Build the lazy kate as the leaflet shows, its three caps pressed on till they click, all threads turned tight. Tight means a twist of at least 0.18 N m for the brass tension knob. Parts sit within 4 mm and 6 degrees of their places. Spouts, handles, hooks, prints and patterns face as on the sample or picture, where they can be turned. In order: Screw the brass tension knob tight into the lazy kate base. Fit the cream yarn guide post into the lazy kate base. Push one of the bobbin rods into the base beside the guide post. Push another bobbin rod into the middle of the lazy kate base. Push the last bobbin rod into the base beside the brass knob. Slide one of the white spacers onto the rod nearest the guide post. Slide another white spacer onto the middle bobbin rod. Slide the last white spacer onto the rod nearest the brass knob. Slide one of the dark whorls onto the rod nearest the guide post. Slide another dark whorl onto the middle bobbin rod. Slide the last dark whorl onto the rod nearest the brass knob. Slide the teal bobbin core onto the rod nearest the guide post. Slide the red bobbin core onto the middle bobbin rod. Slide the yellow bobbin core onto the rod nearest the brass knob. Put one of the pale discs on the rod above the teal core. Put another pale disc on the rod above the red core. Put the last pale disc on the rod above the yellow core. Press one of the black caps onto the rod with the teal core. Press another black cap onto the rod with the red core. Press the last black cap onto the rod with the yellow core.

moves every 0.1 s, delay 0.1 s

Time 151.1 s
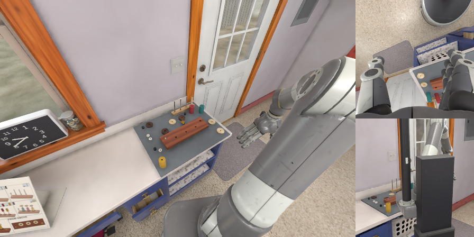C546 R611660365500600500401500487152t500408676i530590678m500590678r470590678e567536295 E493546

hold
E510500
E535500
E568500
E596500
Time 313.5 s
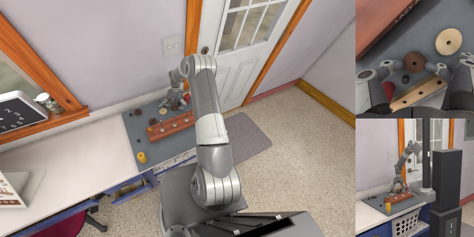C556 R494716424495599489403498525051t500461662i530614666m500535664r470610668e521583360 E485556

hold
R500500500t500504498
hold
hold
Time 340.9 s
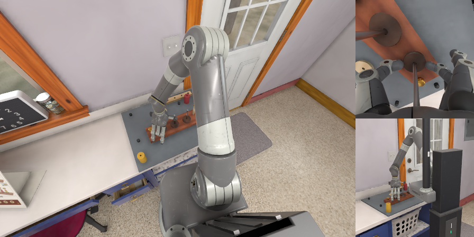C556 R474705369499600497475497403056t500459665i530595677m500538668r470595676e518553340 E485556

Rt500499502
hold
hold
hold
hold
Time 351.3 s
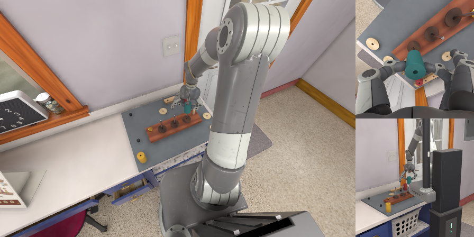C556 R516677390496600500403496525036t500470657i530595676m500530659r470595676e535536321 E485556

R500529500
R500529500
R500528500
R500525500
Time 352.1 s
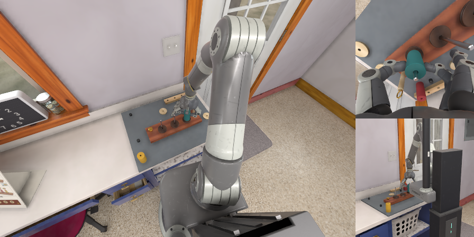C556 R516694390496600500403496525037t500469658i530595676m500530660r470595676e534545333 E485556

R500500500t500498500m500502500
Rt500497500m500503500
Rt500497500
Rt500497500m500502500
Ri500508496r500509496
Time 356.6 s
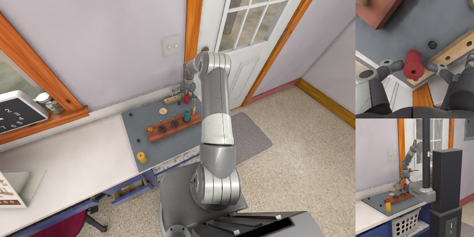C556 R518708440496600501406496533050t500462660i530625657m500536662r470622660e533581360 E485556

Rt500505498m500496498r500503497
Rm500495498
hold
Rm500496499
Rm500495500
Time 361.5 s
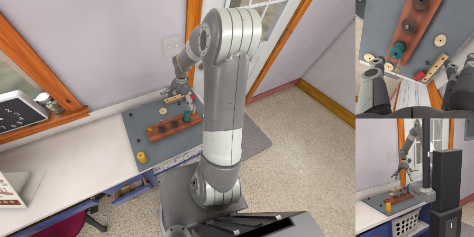C556 R504670399497600503423496564146t500414677i530624657m500584679r470625657e526538324 E485556

R504501506501514498500t500509499m500490499
R504502507501517498500t500507499m500490499
R504502508502518498500t500507500m500489500
R504502508502518497500t500507500m500489500
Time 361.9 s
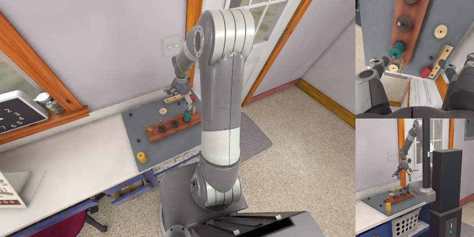C556 R506671402501600505441497581123t500424676i530624657m500570678r470625657e522539325 E485556

R504502507501518497500t500507500m500488500
R504502507501518498500t500507500m500489500
R505502508501519498500t500508500m500488500
R505501508501519497500t500508500m500488500
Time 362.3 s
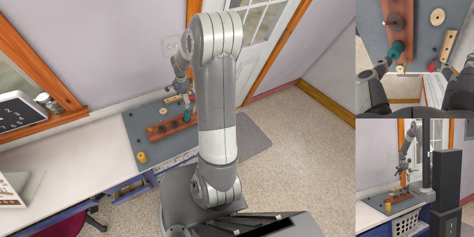C556 R508672406506600505467497594102t500431676i530624657m500557678r470625657e518541327 E485556

R504502508500518497500t500509500m500488500
R504502508500518497500t500509500m500488500
R505502507500518497500t500509500m500488500
R504501508500518498500t500509500m500489500
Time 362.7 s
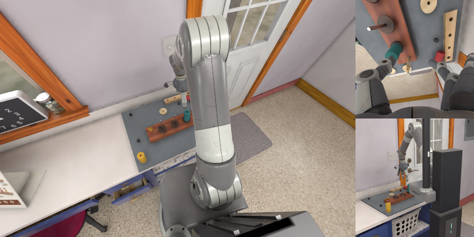C556 R510673409512599503494498600079t500441676i530624657m500543678r470625657e513544330 E485556

R504502508500518498500t500509500m500495500
R505502508500518497500t500509500m500496500
R504502508499518497500t500511500
R504502508499519498500t500511500m500498500
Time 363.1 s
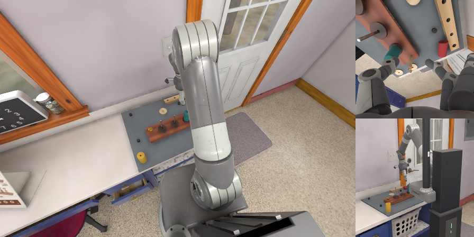C556 R512674413516599497526499596061t500452676i530624657m500537678r470625657e510548334 E485556

R505503508499519498500t500512500
R505502509499518498500t500502499i500499501m500494499r500499500
R505502509499518498500t500502500i500500499m500499500r500499500
R505502508499518498500t500504499i500499500m500496499
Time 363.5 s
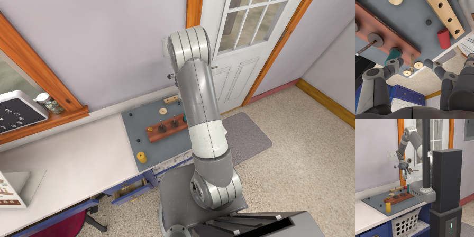C556 R514674416517598491550499587052t500458676i530624658m500533678r470623658e507554339 E485556

R505502508498518498500t500509499i500497503m500491498r500496503
R505502508498518498500t500501500i500501499m500501500r500501499
R505502508498518498500t500501500m500504501
R505502508498518499500i500501499r500502498
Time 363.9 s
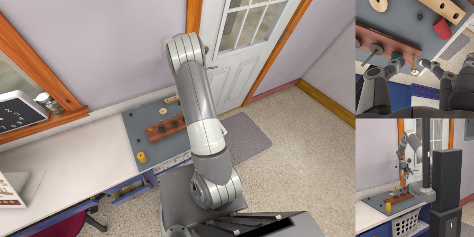C556 R516675419516597484572500569046t500462676i530622660m500532678r470623658e506561344 E485556

R505502508498518499500r500502499
R505502509498518499500i500503497r500501500
R506502509498519499500i500504496
R506502508498519499500
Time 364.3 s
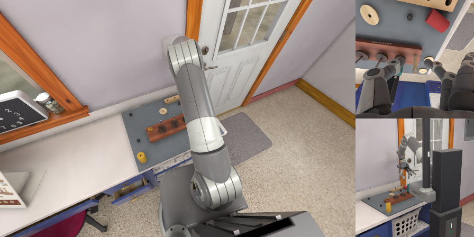C556 R518676423512596476589500545049t500462676i530621660m500535678r470625656e507568350 E485556

R505502508498518500500i500503497
R506502508498518500500
R506502508497518500500
R505502508497518500500i500503497
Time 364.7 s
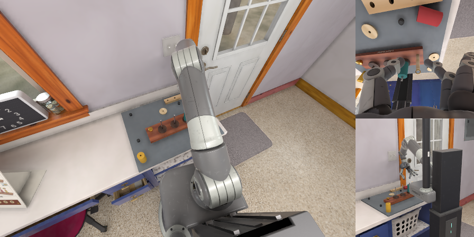C556 R520677427505595470598501518049t500462676i530620661m500535678r470625657e510576355 E485556

R505503508498518500500
R506502507498519500500i500503497
R506502507498519501500i500503497
R506502508498518501500i500503497
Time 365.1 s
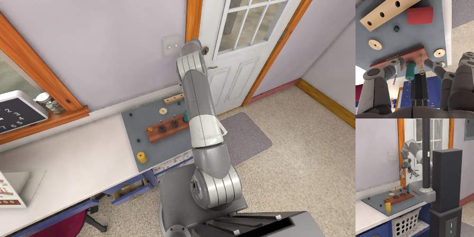C556 R522678430496594467599501489049t500462676i530618663m500535678r470625657e515583359 E485556

R506502508498518501500i500503497
R506502508498518502500
R506502508498519502500
R506502507498519501500
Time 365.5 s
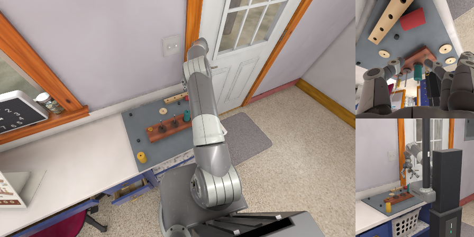C556 R525679434484593466592502461050t500462676i530616665m500535678r470625657e521589363 E485556

R505502507498518501500
R506502507498518502500
R506502508498518502500i500506495
R506502507499519502500
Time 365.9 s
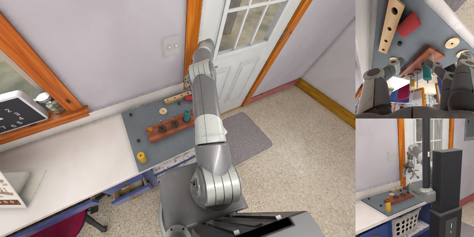C556 R527680437472591470575502434050t500462676i530616664m500535678r470625657e526593364 E485556

R506502507499519502500
R506502507499519503500i500505496
R506503507499518503500i500505496
R505502507499518502500i500505496
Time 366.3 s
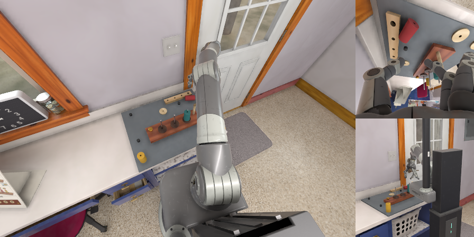C556 R529681441461589478553502416050t500462676i530621660m500535678r470625657e530593364 E485556

R505502507500518502500i500504496
R506502506500519502500i500503497
R506502506500519502500
R505502506500518502500
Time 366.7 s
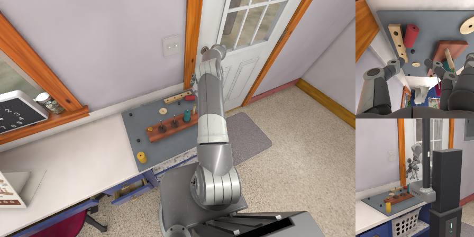C556 R531682443454588488530503405050t500462676i530624657m500535678r470625657e531590363 E485556

R505504506500517502500
R505509505500514502500
R503520503500509501500
R501530501500504500500
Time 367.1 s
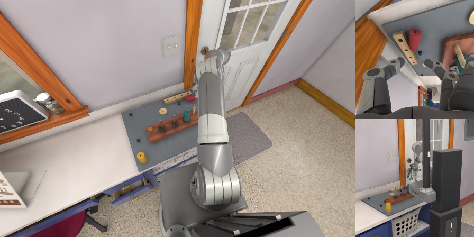C556 R533686446450587498510503401050t500462676i530625657m500535678r470625657e531590364 E485556

R500534501
R500530501501500500500
R500522500
R499513499
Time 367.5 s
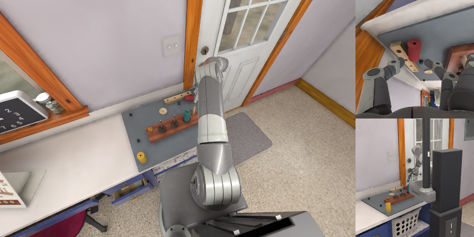C556 R533699446450587498509503400050t500462676i530625657m500535678r470625657e532597365 E485556

R499506499
R500501500
hold
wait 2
R499503500
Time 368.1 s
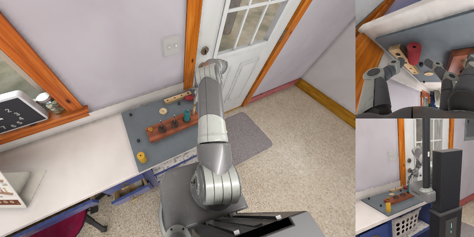C556 R533701446450587499509504400050t500462676i530625657m500535678r470625657e532598366 E485556

R499507500
R499510500
R499512500
R499515499
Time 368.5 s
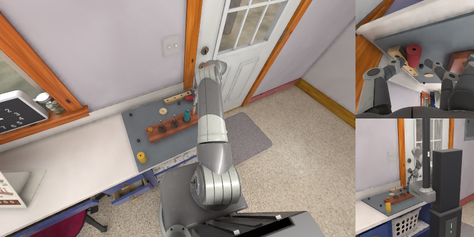C556 R533705446450587498509503400050t500462676i530625657m500535678r470625657e533600366 E485556

R500516500
R501513500
R501509500
R500504500
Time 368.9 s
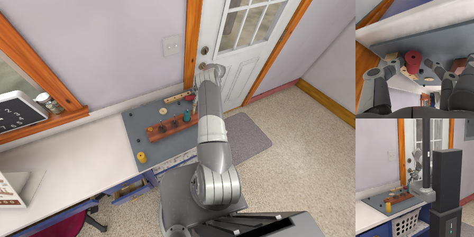C556 R533711446450587498509503400050t500462676i530625657m500535678r470625657e533604367 E485556

hold
hold
Rt500504500m500495500
Rt500505500
Rm500495500
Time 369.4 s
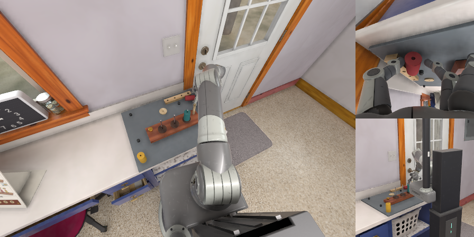C556 R533711446450587499509503400047t500463676i530625657m500533678r470625657e533604367 E485556

Rt500505500m500495500
Rt500505500m500495500
Rt500503499m500495498
Rt500510497i500495505m500483494r500497503
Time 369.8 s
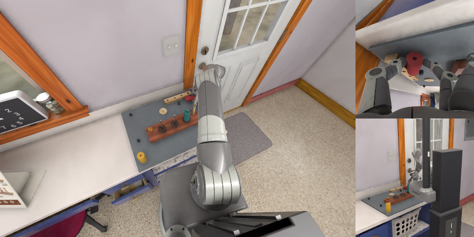C556 R533711446450587499509504400039t500467676i530625657m500530679r470625657e533604367 E485556

Rt500518494i500493506m500471489r500493506
Rt500521493i500493506m500469488r500491507
Rt500521493i500492506m500469488r500492506
Rt500521493i500492506r500492506
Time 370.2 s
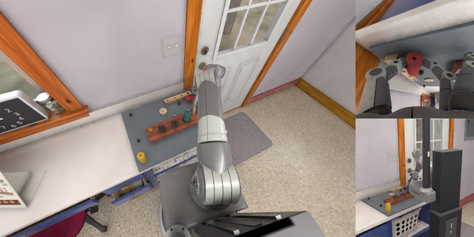C556 R533711446450587499509503400036t500468675i530617663m500527677r470616664e533604367 E485556

Ri500492506m500469488r500492505
Ri500492505r500492505
R500498500i500492505r500492505
R500490500i500492505r500492505
